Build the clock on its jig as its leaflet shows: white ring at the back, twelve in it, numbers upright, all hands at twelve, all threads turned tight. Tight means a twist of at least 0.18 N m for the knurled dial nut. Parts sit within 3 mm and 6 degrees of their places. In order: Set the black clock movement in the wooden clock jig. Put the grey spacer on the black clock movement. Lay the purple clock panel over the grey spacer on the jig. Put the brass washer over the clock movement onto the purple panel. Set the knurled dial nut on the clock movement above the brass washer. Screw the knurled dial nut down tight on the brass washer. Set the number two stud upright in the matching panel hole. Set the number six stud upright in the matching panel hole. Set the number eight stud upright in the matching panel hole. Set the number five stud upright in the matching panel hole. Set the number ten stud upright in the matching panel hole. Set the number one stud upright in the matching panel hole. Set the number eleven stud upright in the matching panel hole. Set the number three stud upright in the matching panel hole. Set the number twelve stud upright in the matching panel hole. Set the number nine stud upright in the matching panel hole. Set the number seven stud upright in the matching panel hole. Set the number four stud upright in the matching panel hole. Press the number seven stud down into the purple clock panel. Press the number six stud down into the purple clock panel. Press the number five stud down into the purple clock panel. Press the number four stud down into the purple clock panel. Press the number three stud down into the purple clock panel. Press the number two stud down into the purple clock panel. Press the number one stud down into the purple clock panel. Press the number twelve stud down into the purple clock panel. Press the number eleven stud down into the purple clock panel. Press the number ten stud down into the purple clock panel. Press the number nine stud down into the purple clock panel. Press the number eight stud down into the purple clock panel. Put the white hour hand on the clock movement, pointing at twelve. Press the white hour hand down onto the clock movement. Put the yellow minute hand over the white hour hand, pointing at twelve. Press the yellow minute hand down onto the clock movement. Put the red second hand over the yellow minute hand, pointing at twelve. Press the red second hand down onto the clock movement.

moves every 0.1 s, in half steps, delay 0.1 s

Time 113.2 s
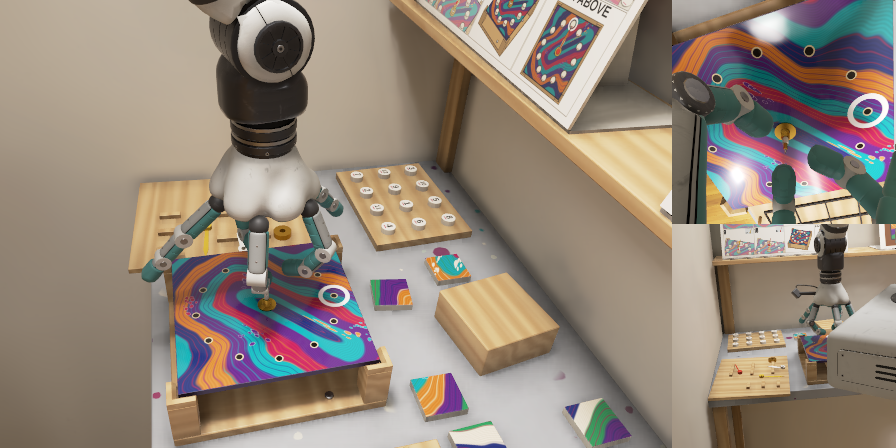C536 R487603369500600500563500422035t500474632i613463629m515520632r485521632l387464629e438455344

R499508544502410501500
R499508544502410501500
R499508544501412498500
R497510543500412500500
R499508544500410500500
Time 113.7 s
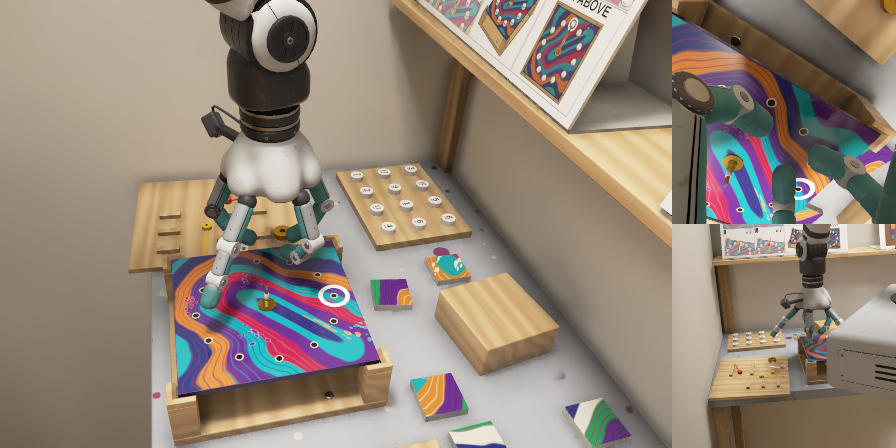C536 R487606382500600500600500494035t500474632i613463629m515521632r485521632l387464629e439458351

R500508542502410501500
R500508542502412501500
R497508543500412500500
R497510543500410500500
R499508544501410498500
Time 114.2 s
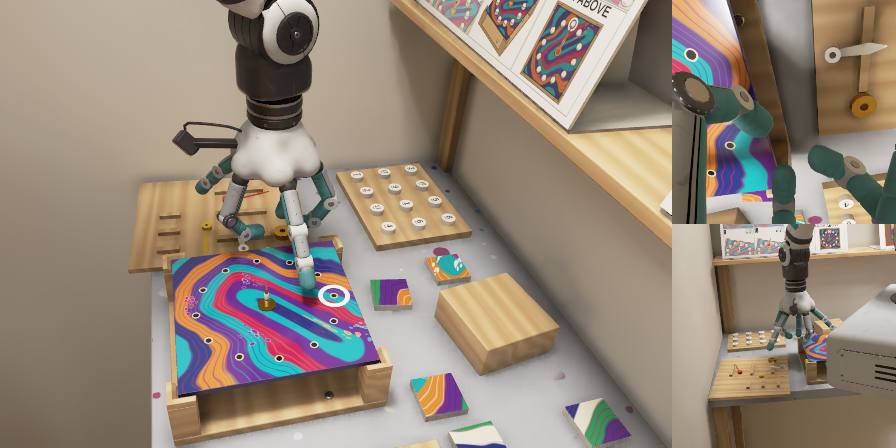C536 R487608394500600500571500570035t500474632i613463629m515521632r485521632l387464629e440462358

R499508544502412501500
R499508544502412501500
R500510542500410500500
R500512542501412498500
R497522539500418500500
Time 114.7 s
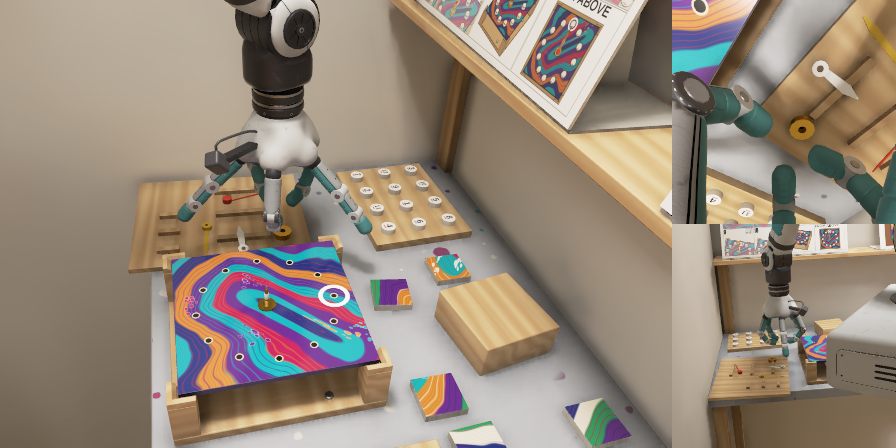C536 R487611406500600500496500600035t500474632i613463629m515521632r485521632l387464629e441467365

R497530534500430500500
R499534522502456501500
R500530509503480499500
R500518500501494498500
hold
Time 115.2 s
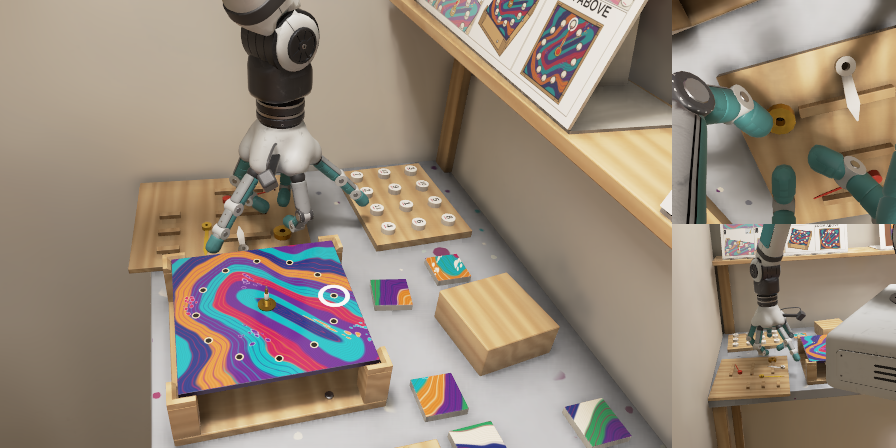C536 R487619414500600500446500584035t500474632i613463629m515521632r485521632l387464629e444475371

hold
hold
hold
R502508496500506500500
R502520496500510500500
R502524496500508500500
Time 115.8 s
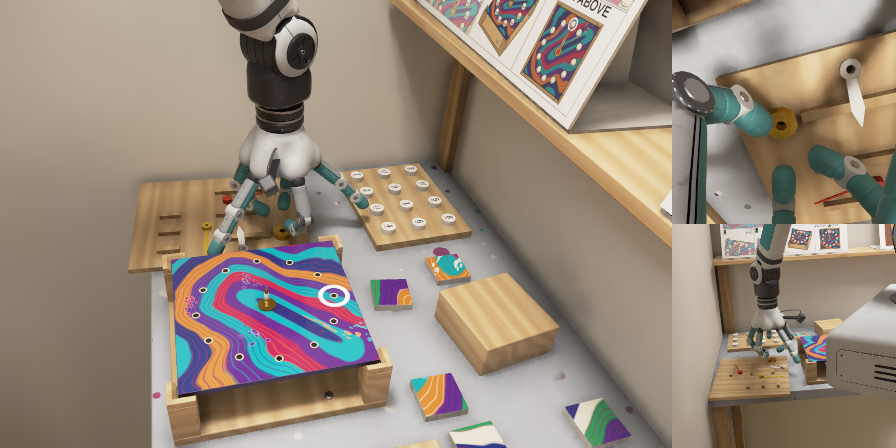C536 R487621414500600500447500585035t500474632i613463629m515521632r485521632l387464629e444475371

R502522496502506501500
R499520497
R499516497500502500500
R498508499
hold
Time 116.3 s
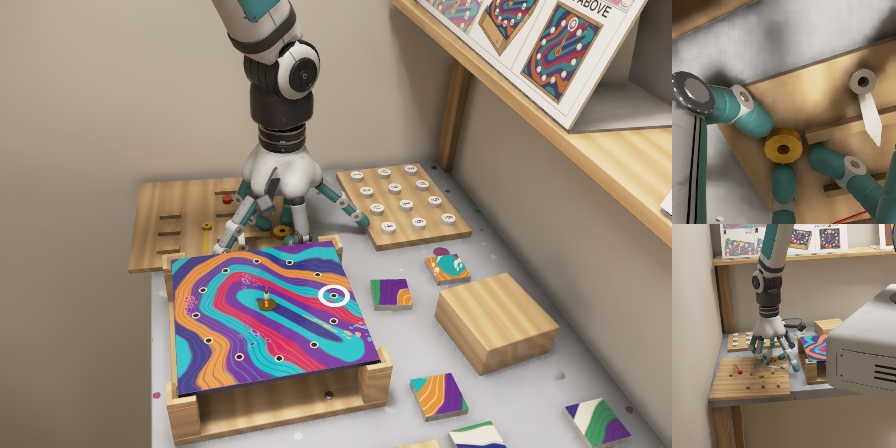C536 R487627413500600500452500588035t500474632i613463629m515521632r485521632l387464629e446480373

hold
Rt500502501m499499501r501499501
Rt500505501m497497501r503497501
Rr503496500
R499502497t500505500m497496500r503496500
Rt500504500m497496500r503496500
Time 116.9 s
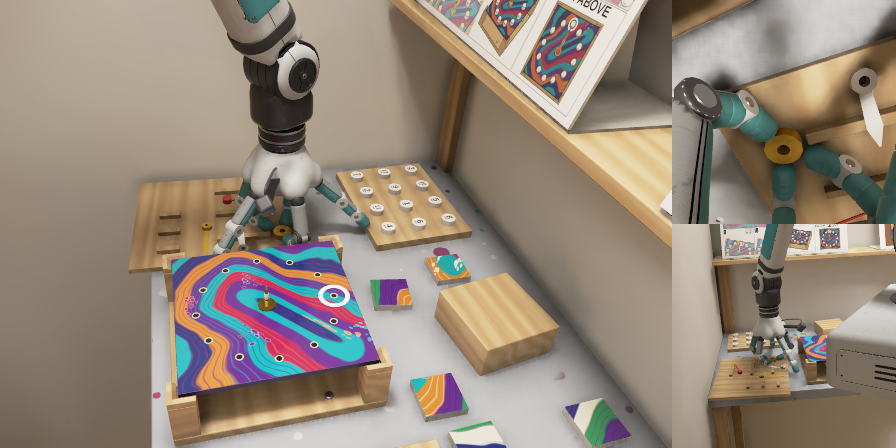C536 R487627413500600500452500588027t500479633i613463629m513518633r487518632l387464629e446480373

Rt500504500m497496500r503496500
Rt500499500m500501500r503496500
Rt500501499i499500501m499499499r501499499l501500501
Rt500503498i495502504m498497498r501498498l505502505
Rt500504498i494502505r500499498l506502505
